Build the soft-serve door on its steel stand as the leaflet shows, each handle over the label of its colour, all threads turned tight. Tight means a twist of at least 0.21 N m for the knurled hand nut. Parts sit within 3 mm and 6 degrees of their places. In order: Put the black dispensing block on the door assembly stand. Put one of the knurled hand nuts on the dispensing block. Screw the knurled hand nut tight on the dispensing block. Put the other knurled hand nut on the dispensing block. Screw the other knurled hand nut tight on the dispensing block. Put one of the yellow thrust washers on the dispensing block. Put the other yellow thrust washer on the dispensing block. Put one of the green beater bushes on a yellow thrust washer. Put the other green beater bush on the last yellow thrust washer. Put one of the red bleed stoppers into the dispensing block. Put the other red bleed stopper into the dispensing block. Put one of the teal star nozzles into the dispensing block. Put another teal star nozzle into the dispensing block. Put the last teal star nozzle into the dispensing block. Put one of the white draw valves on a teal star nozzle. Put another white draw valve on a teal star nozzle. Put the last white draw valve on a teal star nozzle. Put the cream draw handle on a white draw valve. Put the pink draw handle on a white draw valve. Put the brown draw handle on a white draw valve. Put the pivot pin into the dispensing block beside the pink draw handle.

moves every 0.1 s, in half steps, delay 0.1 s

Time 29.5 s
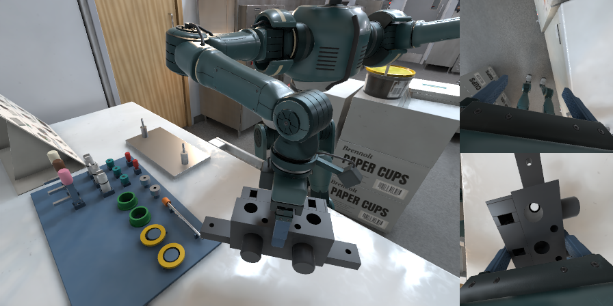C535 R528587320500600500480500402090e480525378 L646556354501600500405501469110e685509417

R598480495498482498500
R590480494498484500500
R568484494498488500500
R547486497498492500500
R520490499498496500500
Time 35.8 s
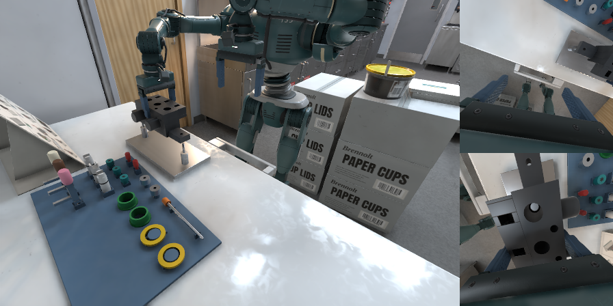C535 R443585433500600500432500426090e441526509 L508556408501600500418501558110e582509413

R504514503
R504514503
R502508500
R502506500
R502504500
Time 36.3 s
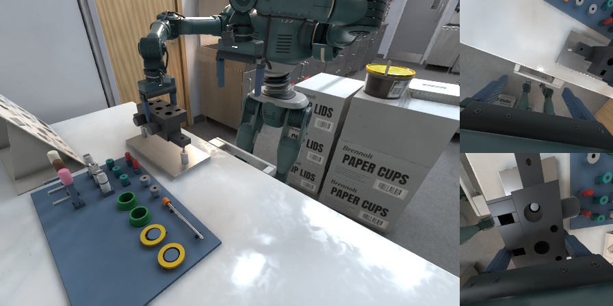C535 R443589434500600500432500427090e441527509 L508556408501600500418501558110e582509414

R500498500
hold
hold
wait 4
R500492498
hold
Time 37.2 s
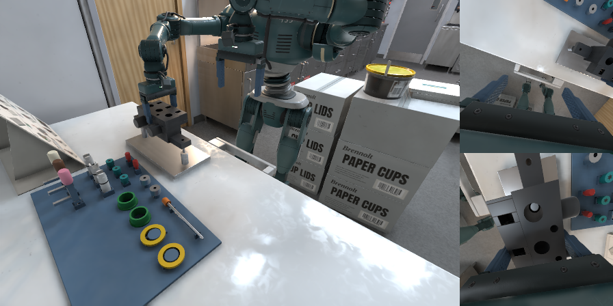C535 R443590434500600500432500427090e441528509 L508556408501600500418501558110e582509414

hold
R502492500
R502494500
R500504500
R500516500
R500520500
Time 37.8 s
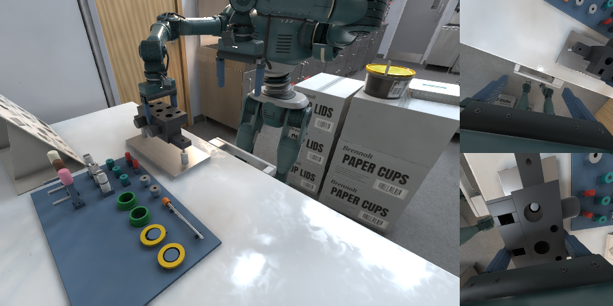C535 R443591433500600500432500427090e441529508 L508556408501600500418501558110e582509414

R500518500
R500514500
R502508500
R502500500
hold
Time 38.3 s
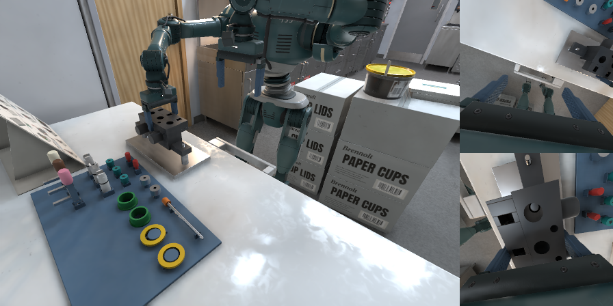C535 R443597433500600500432500427090e441532508 L508556408501600500418501558110e582509414

hold
R500502500500500500520
hold
hold
hold
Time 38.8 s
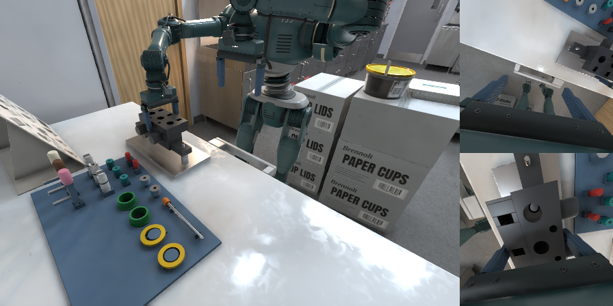C535 R443597433500600500432499427104e441532508 L509556408500600500418501558110e582509413

hold
hold
hold
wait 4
R500502500
hold
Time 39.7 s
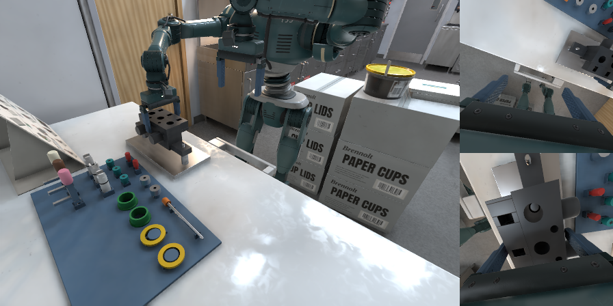C535 R443598433500600500432500427110e441532508 L508556408501600500418501558110e582509413

hold
hold
R500482500
R500464500
R500452500
R498452500500500500460
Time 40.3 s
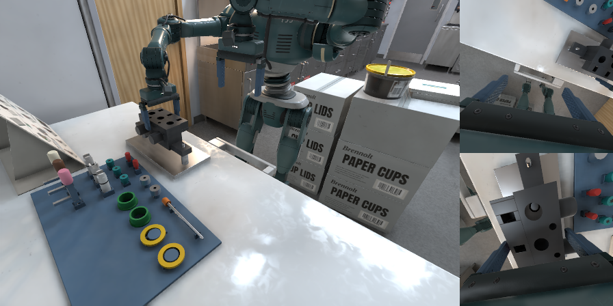C535 R443594433500600500432500427110e441530508 L508556408501600500418501558110e582509413

R498462500500500500460
R500476500500500500460
R500490500500500500460
R500498500500500500460
R500500500502500500460
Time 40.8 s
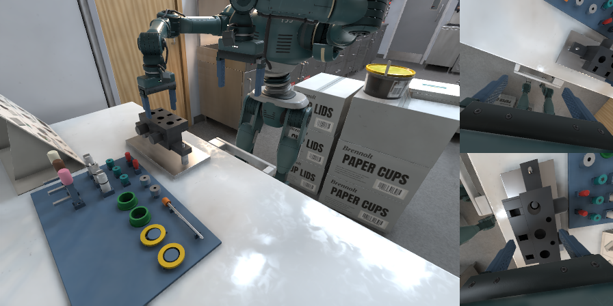C535 R443586434500600500432499427083e441526509 L508556408501600500418501558110e582509414

R500500500500500500468
hold
hold
hold
hold
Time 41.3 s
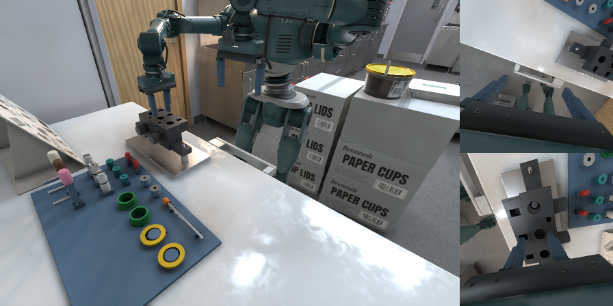C535 R443585434500600500432499427042e441526509 L508556408501600500418501558110e582509414

B504500505
B516499518
B532499536
R499504494502500498500 B545499551
B551499558
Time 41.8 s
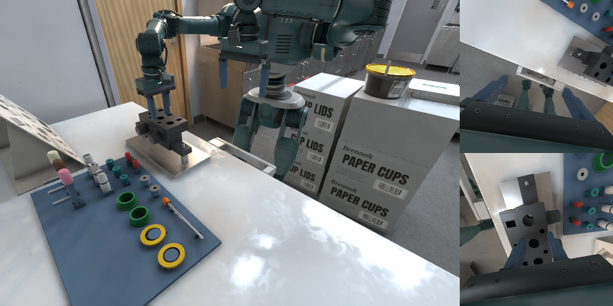C535 R445585423499600499436499423042e438526497 L511555401500600499415501553110e584509410

B550499557
B544499551
B531499536
R500498502 B515500518
hold
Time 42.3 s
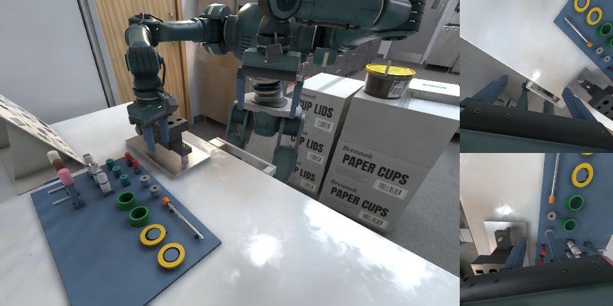C535 R454586380500600501453501412042e433526453 L524556372501600500407500535110e594509396

hold
hold
hold
hold
hold
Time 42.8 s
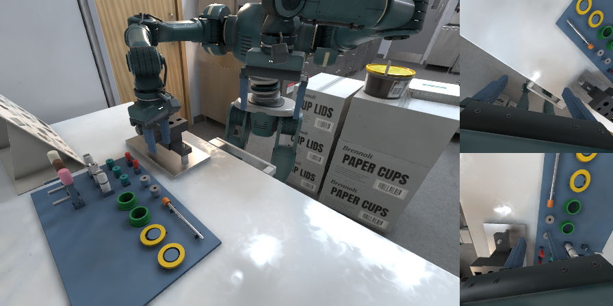C535 R455585379500600500453500412042e433526451 L524556372501600500406501535110e594509396

hold
R500506500e500506500 L500506500e500506500
R500522500e500522500 L500522500e500522500
R500538500e500538500 L500538500e500538500
R500546500e500544500 L500546498e500544500
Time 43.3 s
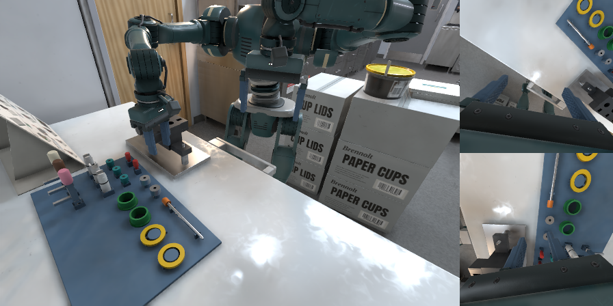C535 R455588379500600500453500412042e433529451 L524558372501600500406501535110e594511396

R500546500e500544500 L500544498e500544500
R500538500e500540500 L500538500e500540500
R500524500e500526500 L500524502e500526500
hold
R500500500 L500500500
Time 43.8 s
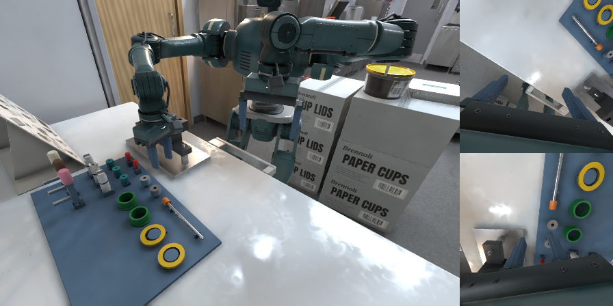C535 R455599379500600500453500412042e433539451 L524569372501600500406501535110e594522396

hold
hold
hold
R494512489500492500500
R486524475500484500500
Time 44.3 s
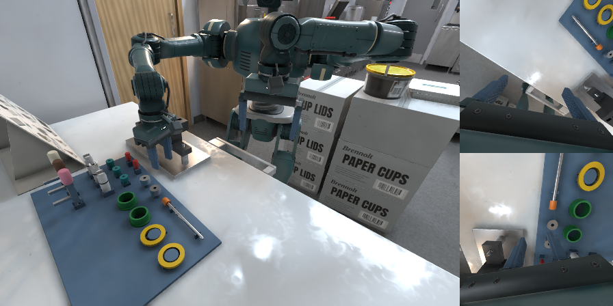C535 R455599379500600500454500411042e433539451 L524569372501600500406501535110e594522396

R479532464500478500500
R478534462500476500500
R484528471500482500500
R491516482498488500500
R495508491
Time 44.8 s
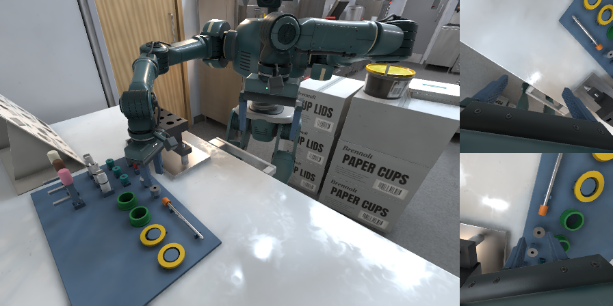C535 R450607371501600501471501404042e441545445 L525569371501600500406501535110e594522396

hold
hold
hold
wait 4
R498516500500498502500
R498534500501498504500
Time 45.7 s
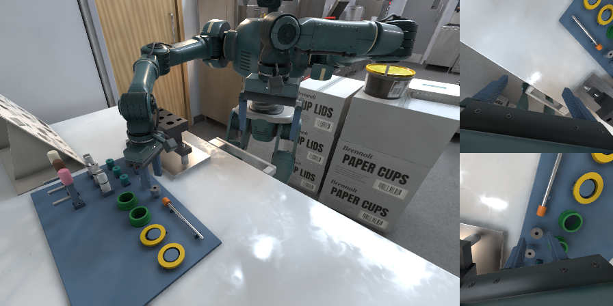C535 R449607370500600500472500404042e442545445 L525569372501600500406501535110e594522396

R500542500
R500540500
R498528500
R500518500
R500510500
